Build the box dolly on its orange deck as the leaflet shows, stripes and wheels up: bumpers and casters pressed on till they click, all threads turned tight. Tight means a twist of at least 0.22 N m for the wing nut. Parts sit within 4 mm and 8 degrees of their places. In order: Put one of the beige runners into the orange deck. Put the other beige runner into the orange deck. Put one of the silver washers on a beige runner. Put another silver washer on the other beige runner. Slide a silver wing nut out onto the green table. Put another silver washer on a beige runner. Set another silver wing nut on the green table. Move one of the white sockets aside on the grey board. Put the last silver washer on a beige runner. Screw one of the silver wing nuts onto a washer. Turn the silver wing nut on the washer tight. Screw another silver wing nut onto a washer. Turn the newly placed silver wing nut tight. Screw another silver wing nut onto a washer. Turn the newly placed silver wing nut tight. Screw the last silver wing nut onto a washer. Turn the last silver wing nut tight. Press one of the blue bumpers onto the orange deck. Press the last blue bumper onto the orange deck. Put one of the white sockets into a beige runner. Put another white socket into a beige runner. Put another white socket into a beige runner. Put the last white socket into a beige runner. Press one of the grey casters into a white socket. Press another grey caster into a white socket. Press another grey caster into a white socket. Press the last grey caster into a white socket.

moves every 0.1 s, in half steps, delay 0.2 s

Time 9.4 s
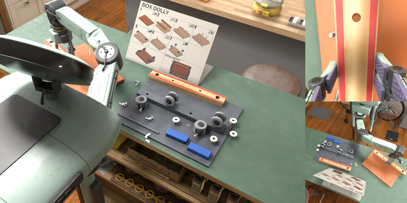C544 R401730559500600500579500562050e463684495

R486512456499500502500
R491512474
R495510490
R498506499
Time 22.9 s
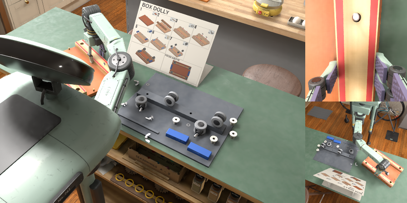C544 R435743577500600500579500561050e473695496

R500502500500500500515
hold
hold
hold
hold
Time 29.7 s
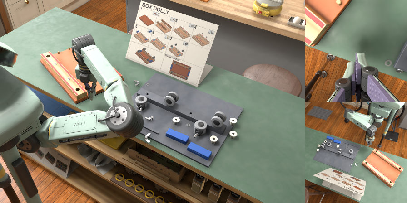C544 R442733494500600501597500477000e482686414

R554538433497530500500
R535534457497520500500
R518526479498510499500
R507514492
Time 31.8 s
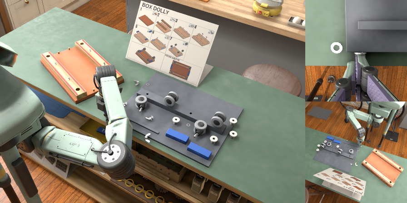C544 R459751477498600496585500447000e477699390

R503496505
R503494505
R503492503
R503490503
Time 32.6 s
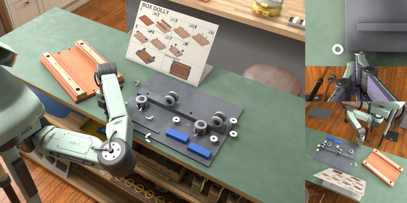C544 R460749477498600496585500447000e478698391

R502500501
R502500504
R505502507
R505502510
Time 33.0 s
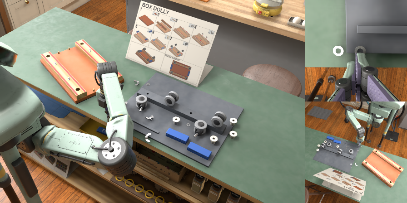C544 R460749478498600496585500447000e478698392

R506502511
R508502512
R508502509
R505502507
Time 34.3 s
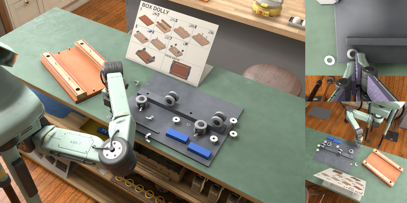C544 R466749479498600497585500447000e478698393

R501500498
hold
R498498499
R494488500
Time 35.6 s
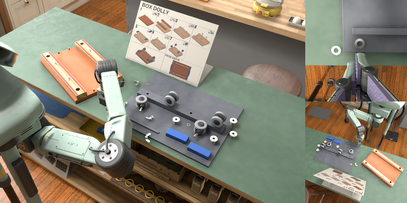C544 R462744478500600500585500447000e476696390

R501522498495500503500
R503524500495500503500
R502518501
R503510505
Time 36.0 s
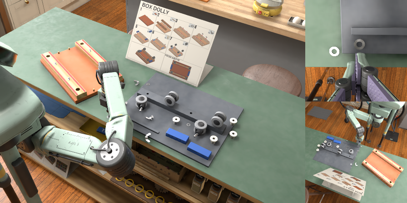C544 R462748478498600497585500447000e477697391

R506504511
R508502512
R506500511
R505500507
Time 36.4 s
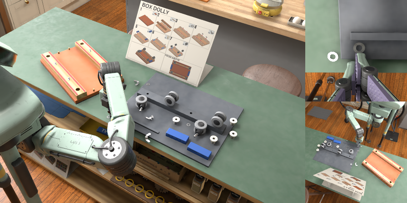C544 R463749479498600496585500447000e478698392

hold
R503502503500500500500
hold
R500500503
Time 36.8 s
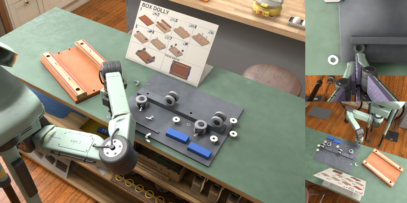C544 R464749480498600496585500447000e478697394

R502496504e503506500
R502492504
R503488505
R503488505
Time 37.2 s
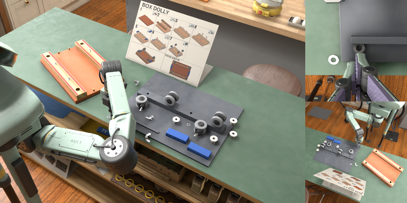C544 R464749480498600496585500447000e479698394

R506490508
R506492508
R506494511
R505496510
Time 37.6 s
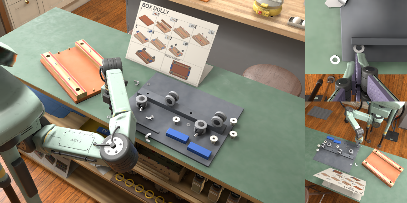C544 R465746481498600496585500447000e479697395

R506498508
R505500507
R503498505
hold
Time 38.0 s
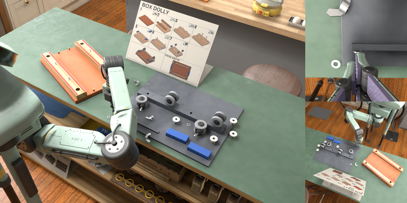C544 R466745483498600496585500447000e480696397

R500496500
R498494499
R495496493
R492500488
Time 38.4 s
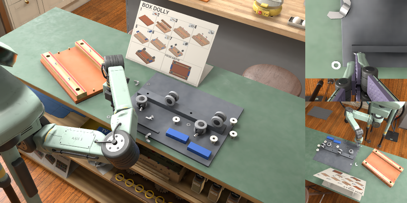C544 R466745484498600496585500447000e480696398

R495502490
R498500496
hold
hold
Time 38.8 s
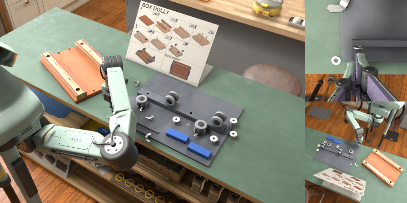C544 R465745482498600496585500447000e479696396

R500512497
R498522496
R498520499
R502512504
R505506510
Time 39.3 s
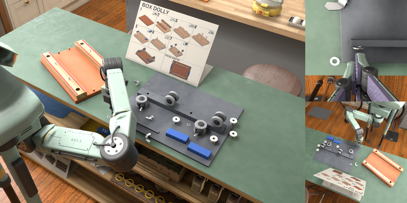C544 R465747481498600496585500447000e479697395

R505502510
R503496505
R502494501
R502492501
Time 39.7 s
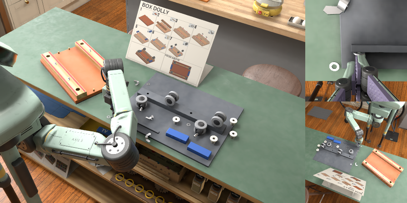C544 R466749483498600496585500447000e480698397

R502492501
R503494503
hold
R503500503
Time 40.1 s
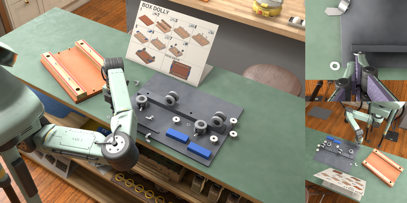C544 R466747483498600496585500447000e480697397

hold
R500500503
hold
R500500500
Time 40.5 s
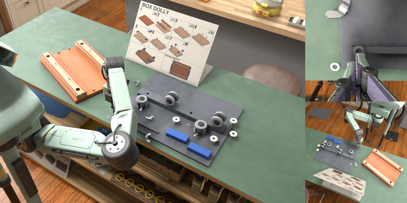C544 R466747484498600496585500447000e480697397

hold
R500498500500500500526
R502490501500508500500
R502482501500520500500
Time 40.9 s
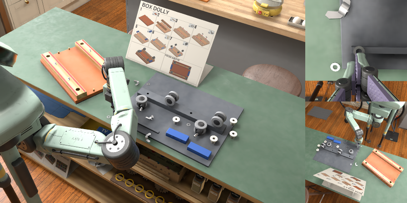C544 R466747484498600496585500447000e480697397

R503480503501544498500
R505486507501568498500
R508490509501584498500
R509492511501596498500
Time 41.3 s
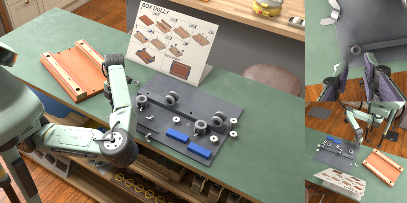C544 R467743484498600497570499429026e479693397

R509492511503600497500e486466498
R508492509503600497500e497492503
R508492509501596498500e503502505
R509494508498586499500e506506508
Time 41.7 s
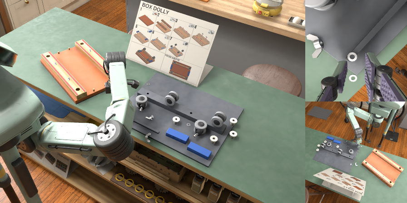C544 R469742487499600500505500400026e476684397

R508496507498564499500e502498507
R505498504500540497500e497492503
R502498501500520500500
hold
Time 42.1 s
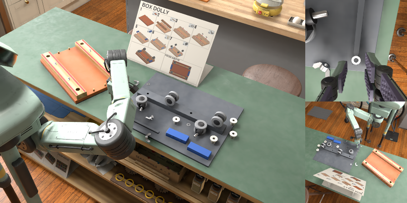C544 R470740488500600500452500412026e476685398

R500500500500500500500
hold
hold
R500516500
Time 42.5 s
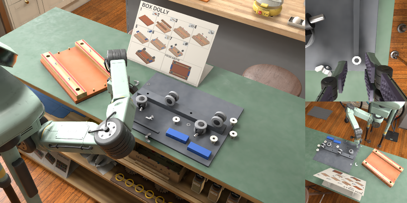C544 R470740488500600500447500415026e476684398

R500530500500502500500
R499536502
R500532500
R500520500
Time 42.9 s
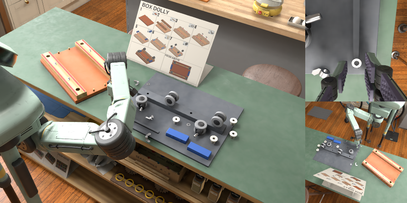C544 R470744488500600500446500416026e476685398

hold
hold
R500500500500500500474
hold
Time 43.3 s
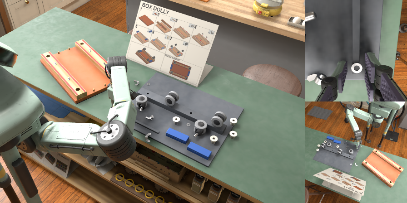C544 R470748488500600500446500416026e477687398

hold
hold
hold
hold
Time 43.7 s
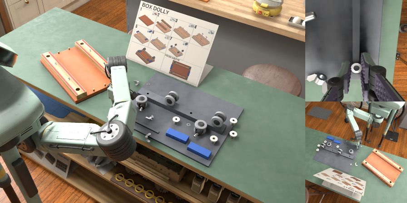C544 R470748488500600500446500416014e477687398

hold
hold
hold
hold
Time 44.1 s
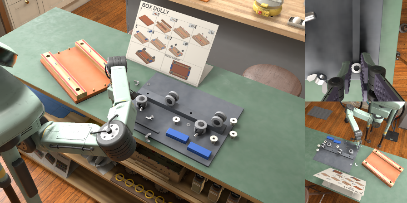C544 R470748488500600500446500416013e477687398

R497484503
R494468513
R481454542e510480546
R467452574e527498585
R454462598e527496612
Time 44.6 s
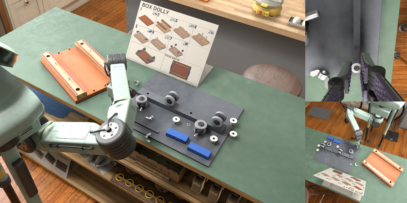C544 R470744489500600500446500416013e477685400

R446474613e515484628
R444482618e503478630
R444486621
R445488620e491508631
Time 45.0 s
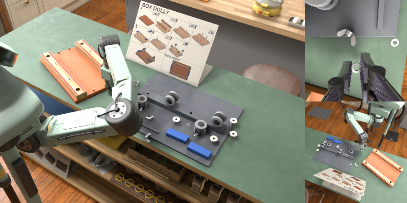C544 R461736509500600499446499416013e482682422

R444488621e486522634
R444490621e470512628
R445490620e455500621
R444488621
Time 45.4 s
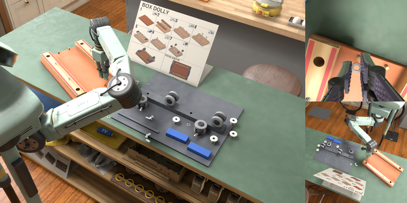C544 R449733535500600499446499416013e480682452

R446488623
R448490620
R448492617
R451496611
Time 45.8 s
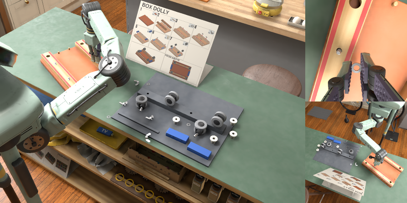C544 R437730562500600499446499416013e467682479

R455500599
R468506573
R483510544
R497508519
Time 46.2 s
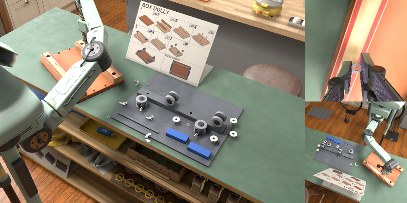C544 R426729585500600499446499416013e447685500

hold
R502502501
hold
hold
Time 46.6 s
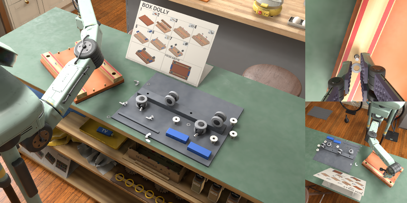C544 R424730591500600500446500416013e442687504

hold
R503512497
R504524495
R503528497
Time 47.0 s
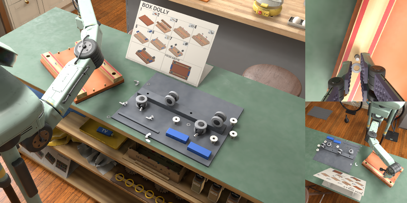C544 R424731591500600500446500416013e442687505

R501526498
R501518498
R500510500
R500508500
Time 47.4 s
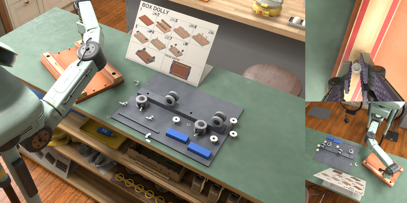C544 R424736591500600500446500416013e444689504

R500510500
hold
hold
R500500500
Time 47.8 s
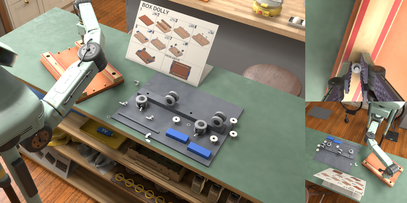C544 R424738591500600500446500416013e445690504

hold
hold
R500504500
R500506500500500500512
R500506500
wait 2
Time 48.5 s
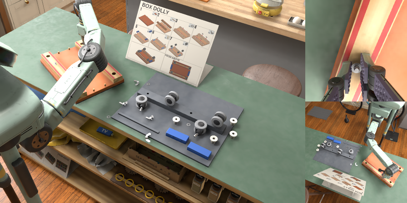C544 R424739591500600500446500416014e445690504

hold
hold
R498488499
R501474496500498500500
R504458480500492500500
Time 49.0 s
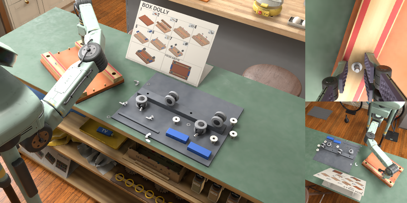C544 R425739591500600500446500416025e445690504

R510454461500484500500
R520470432500472500500
R525492405500462500476
R528504392499456502500e588500415
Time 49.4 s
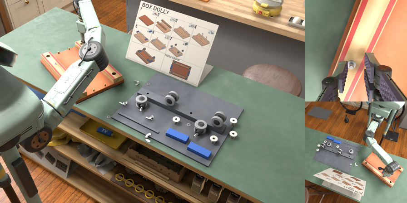C544 R425731586500600500452501412025e448686500

R531508383499452502500
R532508382497450500500
R531508380497450500500
R531508380496452502500
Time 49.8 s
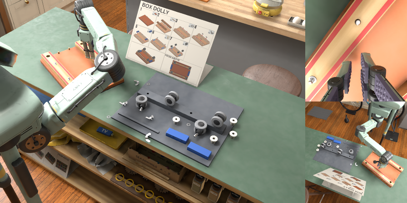C544 R431731564501600501481501402010e466684481

R532508382496452502500
R531508380497450500500e546528396
R529508382497452500500e539536398
R532510382497452500500e529524385
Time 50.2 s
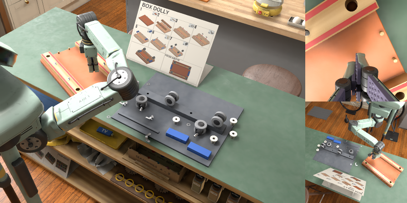C544 R438733538501600501518501402000e479686458

R532510382497450500500e516506373
R531508380497450500500e506506366
R529508382497452500500e494508367
R531510383497452500500e481506364
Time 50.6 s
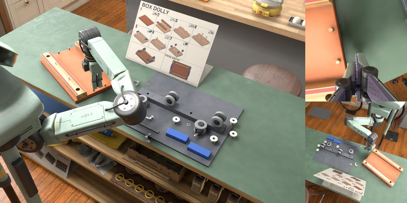C544 R444735512501600501552501415000e485691433

R528514392497456500500e473512373
R522530418496466502500e477520402
R513546445497476503500e475510428
R508548473499488502500e483502459
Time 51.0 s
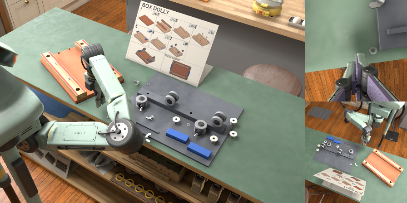C544 R450737487501600501578500437000e482693404

R504536490
R501520498
hold
hold
